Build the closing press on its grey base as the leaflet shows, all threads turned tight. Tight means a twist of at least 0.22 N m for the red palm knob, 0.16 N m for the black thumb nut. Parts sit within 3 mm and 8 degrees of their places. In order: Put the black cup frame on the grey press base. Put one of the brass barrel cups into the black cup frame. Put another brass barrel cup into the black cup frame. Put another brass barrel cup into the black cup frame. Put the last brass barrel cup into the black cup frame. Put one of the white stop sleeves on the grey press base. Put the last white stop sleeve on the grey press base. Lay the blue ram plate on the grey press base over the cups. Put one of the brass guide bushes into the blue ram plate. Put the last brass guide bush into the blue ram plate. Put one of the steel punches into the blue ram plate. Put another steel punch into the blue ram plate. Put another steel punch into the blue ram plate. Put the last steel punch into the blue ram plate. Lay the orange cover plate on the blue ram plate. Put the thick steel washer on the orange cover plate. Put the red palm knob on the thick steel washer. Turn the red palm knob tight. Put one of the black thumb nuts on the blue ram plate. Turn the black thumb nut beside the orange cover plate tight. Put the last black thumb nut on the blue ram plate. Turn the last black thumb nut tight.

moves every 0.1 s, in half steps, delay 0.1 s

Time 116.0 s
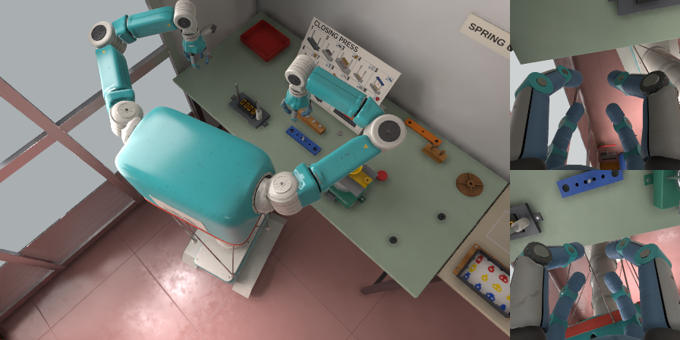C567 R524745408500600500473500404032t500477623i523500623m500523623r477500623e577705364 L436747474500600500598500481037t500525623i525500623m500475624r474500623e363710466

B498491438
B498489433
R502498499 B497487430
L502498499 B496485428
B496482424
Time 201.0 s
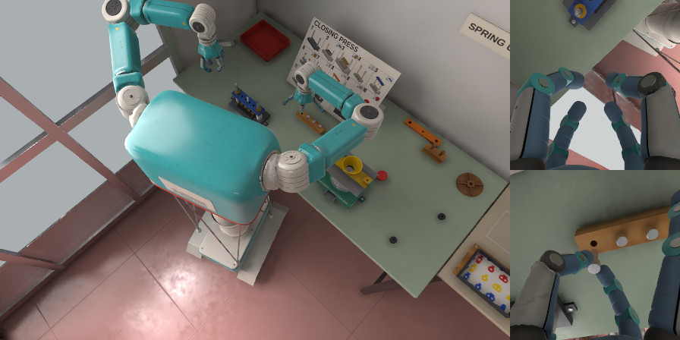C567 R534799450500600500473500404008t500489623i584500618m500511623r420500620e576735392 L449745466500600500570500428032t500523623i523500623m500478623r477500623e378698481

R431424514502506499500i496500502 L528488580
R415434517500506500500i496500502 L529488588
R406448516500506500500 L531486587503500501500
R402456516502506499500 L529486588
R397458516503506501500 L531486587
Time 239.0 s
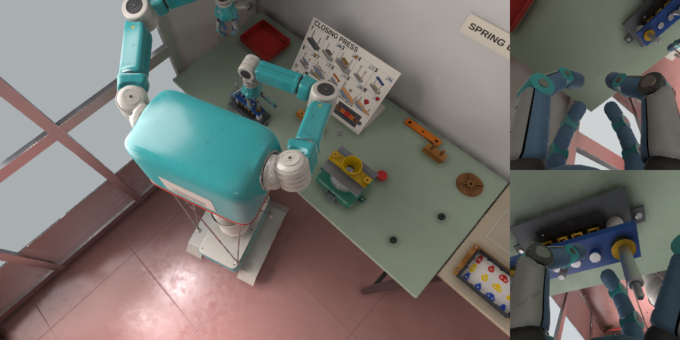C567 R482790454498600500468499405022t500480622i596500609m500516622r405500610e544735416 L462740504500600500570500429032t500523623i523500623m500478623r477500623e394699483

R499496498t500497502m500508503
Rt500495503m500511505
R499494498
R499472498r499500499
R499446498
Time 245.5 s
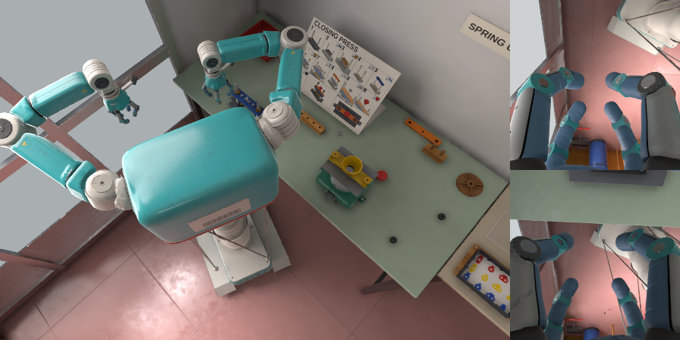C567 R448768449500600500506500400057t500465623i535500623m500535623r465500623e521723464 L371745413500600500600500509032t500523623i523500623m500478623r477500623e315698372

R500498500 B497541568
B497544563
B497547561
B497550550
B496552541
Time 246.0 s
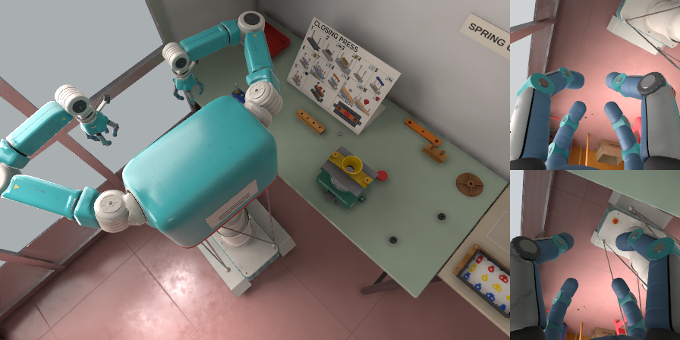C567 R420768448500600500535500406057t500465623i535500623m500535623r465500623e485723484 L357745391500600500592500538032t500523623i523500623m500478623r477500623e316698335

B495555534
B495556537
B495557549
B496559545
B498561530
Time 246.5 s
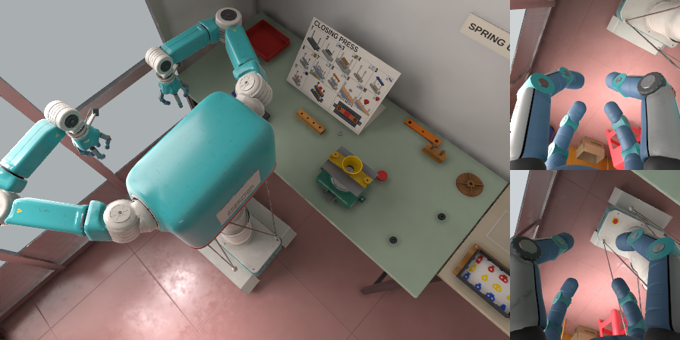C567 R408767444500600500548500413057t500465623i535500623m500535623r465500623e464723490 L353745379499600500586500551032t500523623i523500623m500478623r477500623e321698316

B499561530
B501562527
B503563519
B501563511
R502498499 B493564489
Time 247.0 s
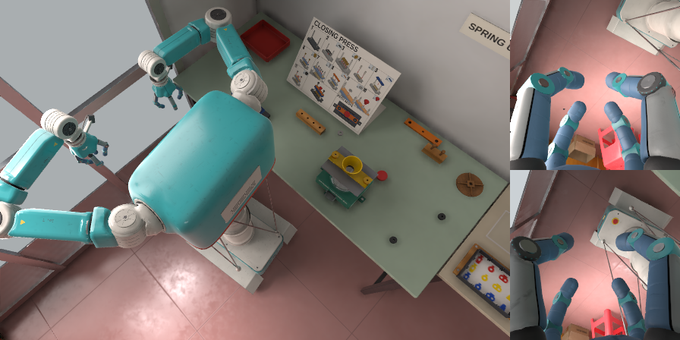C567 R404768442500600500552500415057t500465623i535500623m500535623r465500623e458723491 L353745374500600500583500555032t500523623i523500623m500478623r477500623e325698308

B480564484
L509494495 B468561485
R505494493 B458559477
B450557467
R504498502500502500500 B443555459
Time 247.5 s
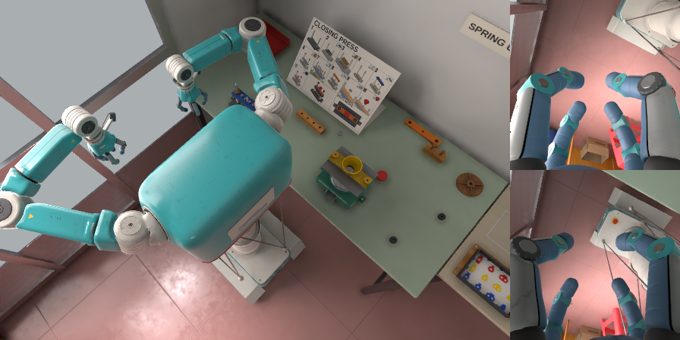C567 R431768434500600500539500408057t500465623i535500623m500535623r465500623e486723477 L370745375500600500591500542032t500523623i523500623m500478623r477500623e331698313

B438552455
L501496499 B436549454
B436546453
B438543454
B442540459
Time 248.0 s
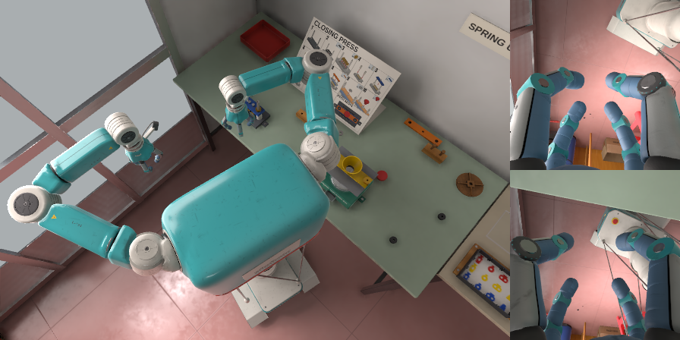C567 R475768409500600500515500401057t500465623i535500623m500535623r465500623e538723438 L401745367499600500598501519032t500523623i523500623m500478623r477500623e348698317

B448537467
B456534477
R498500504 B466532487
L497500501 B477531500
hold
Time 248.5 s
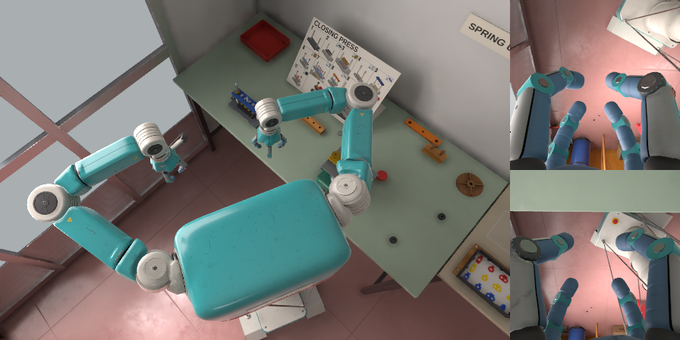C567 R500767389500600500499500400057t500465623i535500623m500535623r465500623e569723404 L420745359499600501600501503032t500523623i523500623m500478623r477500623e360698318

R497498503
hold
hold
hold
hold
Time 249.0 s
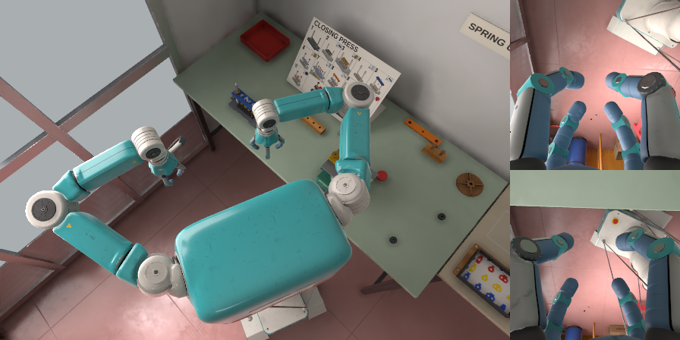C567 R497768389500600500502500400057t500465623i535500623m500535623r465500623e567723404 L418745356499600500600500506032t500523623i523500623m500478623r477500623e360698313

hold
hold
hold
hold
R545498507500512500500 B500500500
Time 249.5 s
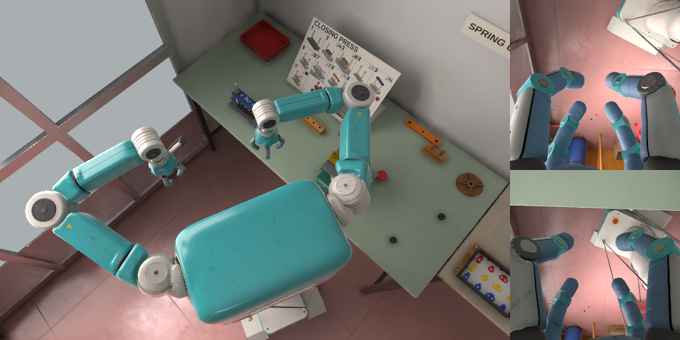C567 R497767389500600500502500400057t500465623i535500623m500535623r465500623e567723404 L418745356500600500600500506032t500523623i523500623m500478623r477500623e360698313

R588500518500524500500
R610500523500528500500
R606498517502528501500 L501496492
R605498516502528501500
R606500522501528498500 L500498500
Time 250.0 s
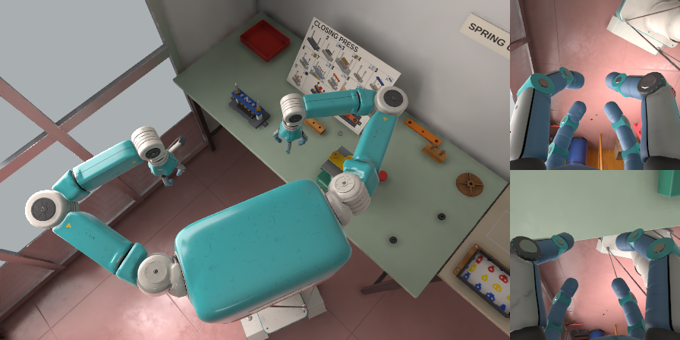C567 R520768394500600501480501402057t500465623i535500623m500535623r465500623e589720396 L418745356500600500600500506032t500523623i523500623m500478623r477500623e360698313

R607500524501530498500
R605500521500530500500
R608500518500528500500 L502496496
R608500518500528500500
R606498522500528500500
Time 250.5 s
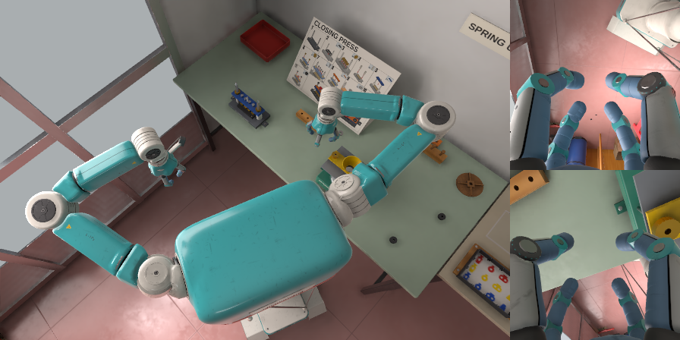C567 R549769400500600501455501411057t500465623i535500623m500535623r465500623e614709375 L418745356500600500600500506032t500523623i523500623m500478623r477500623e360698313

R606498524501528498500
R606500522501530498500
R605500519500530500500
R605500521502528501500
R606500522502528501500
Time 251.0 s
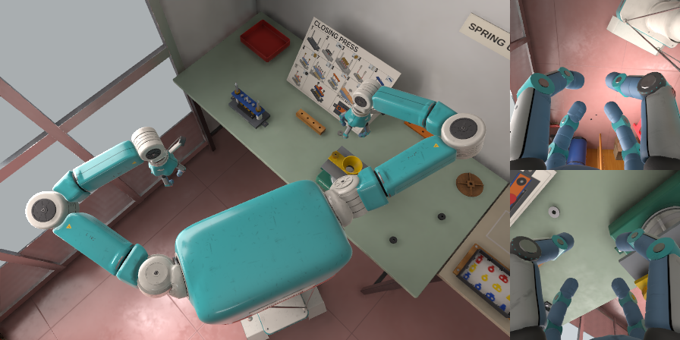C567 R577769406501600501432501426057t500465623i535500623m500535623r465500623e621693354 L418745356500600500600500506032t500523623i523500623m500478623r477500623e360698313

R606500522500528500500
R605500521500528500500e503492479
R605500521501528498500
R605500521501530498500
R603508520500530500500
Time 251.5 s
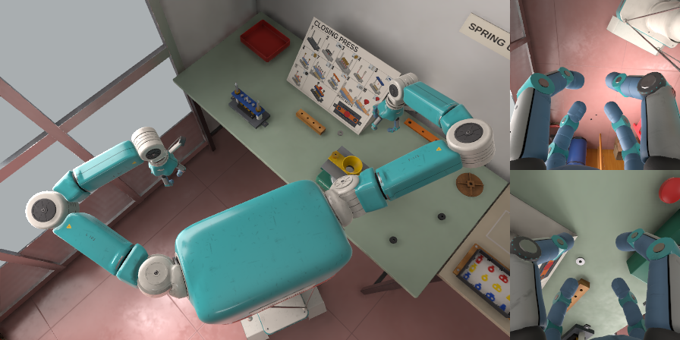C567 R606770412501600501415502447057t500465623i535500623m500535623r465500623e621688346 L418745356500600500600500506032t500523623i523500623m500478623r477500623e360698313

R598514521500528500500
R592528520501528498500
R584538518503528499500
R577552515502528501500
R572564515500528500500
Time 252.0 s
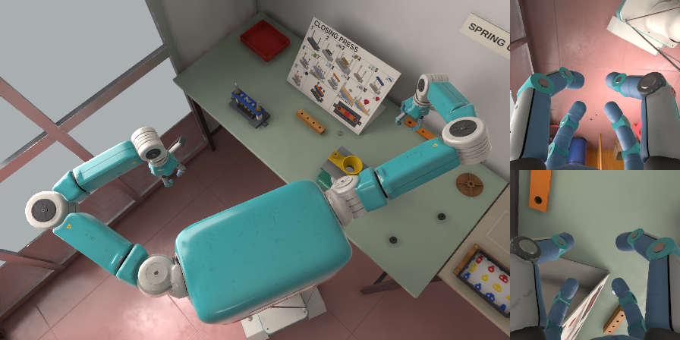C567 R631777417501600502404502471057t500465623i535500623m500535623r465500623e622692350 L418745356500600500600500506032t500523623i523500623m500478623r477500623e360698313

R566576515500530500500
R562584513501530498500
R560584512501526498500
R561580515502522501500
R562568517502514501500
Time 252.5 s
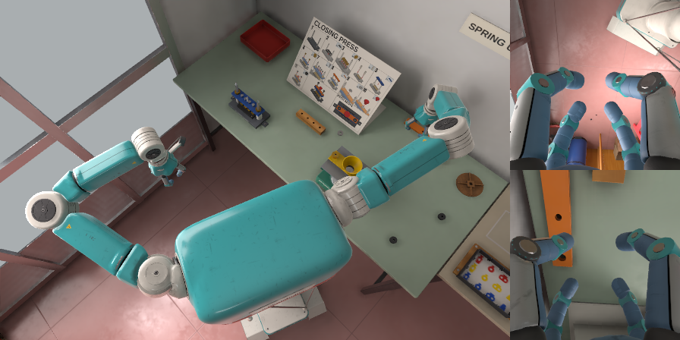C567 R649799421502600501400502497057t500465623i535500623m500535623r465500623e622707361 L418745356500600500600500506032t500523623i523500623m500478623r477500623e360698313

R560556518
R538532513
R514510504
hold
R501496498501500498500
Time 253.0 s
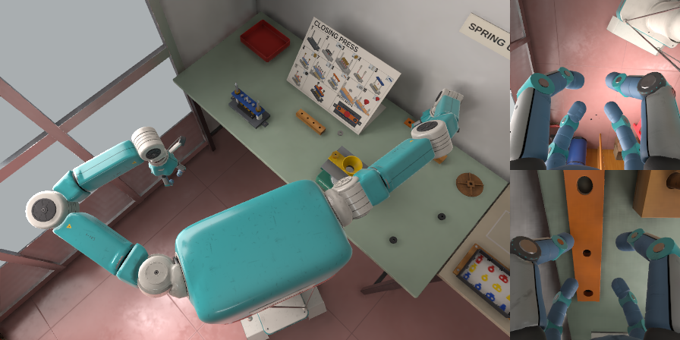C567 R658809424501600502400501501057t500465623i535500623m500535623r465500623e619725370 L418745356500600500600500506032t500523623i523500623m500478623r477500623e360698313

hold
R502498501
R506506505
R511518509
R507526508
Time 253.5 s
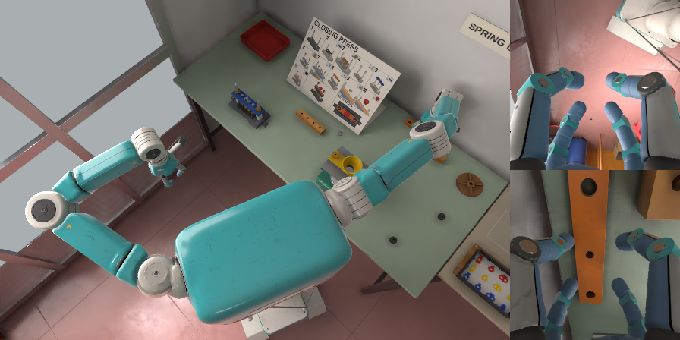C567 R659810425502600502400502501057t500465623i535500623m500535623r465500623e619727370 L418745356500600500600500506032t500523623i523500623m500478623r477500623e360698313

R503526503
R501514498
R501504498
hold
hold
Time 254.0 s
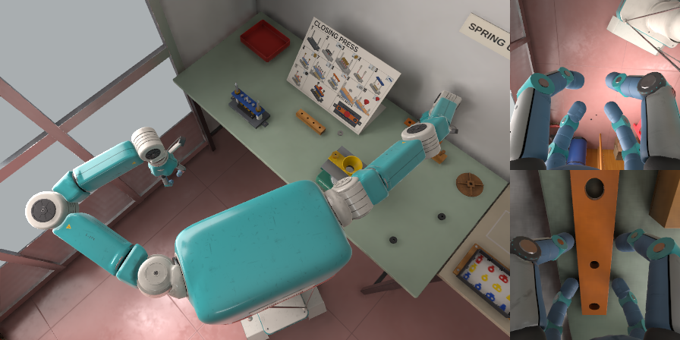C567 R660814425502600502400502501057t500465623i534500622m500535623r465500623e615734373 L418745356500600500600500506032t500523623i523500623m500478623r477500623e360698313

R501506498i501500501
R503508497t500505500i497500501m500496500r504500500
Ri496500501r505500500
Rt500505500i496500501m500496500
Rt500506499i496500500m500496500r505500500
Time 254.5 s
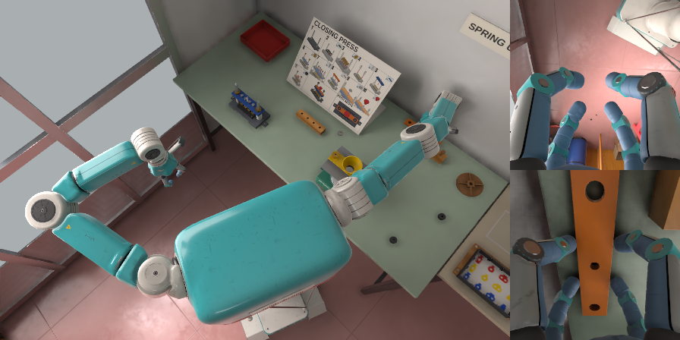C567 R660814425502600501400502501051t500469623i533500623m500533623r468500623e615735373 L418745356500600500600500506032t500523623i523500623m500478623r477500623e360698313

Rm500496500r505500500
Rt500500499i501500501m500499501r501500500
Rt500503499i495500499m500495499r504500499
Rt500507498i490500498m500490497r509500497
Rt500510497i486500496m500486496r513500495
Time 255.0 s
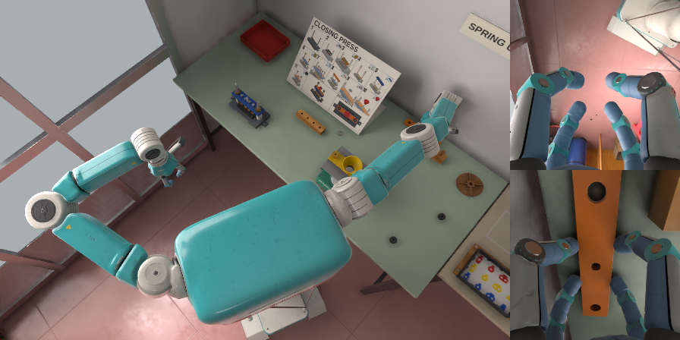C567 R660814425502600501400502501047t500471623i532500622m500531623r471500623e615735373 L418745356500600500600500506032t500523623i523500623m500478623r477500623e360698313

R500498500
R500486500
R502462501
R503444499
R501458498
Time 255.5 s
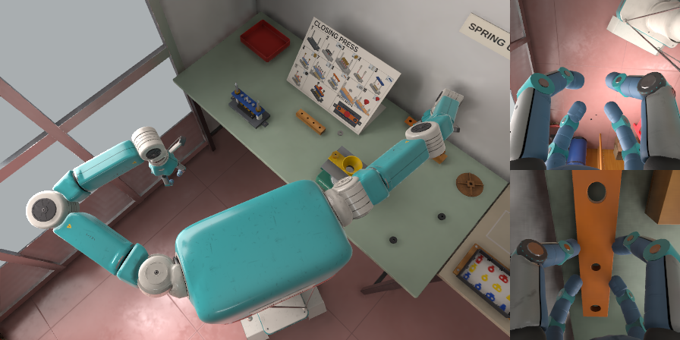C567 R660810425502600502400502501044t500473623i530500622m500530622r472500622e617731372 L418745356500600500600500506032t500523623i523500623m500478623r477500623e360698313

hold
hold
R500496500
R496492498
R479474493
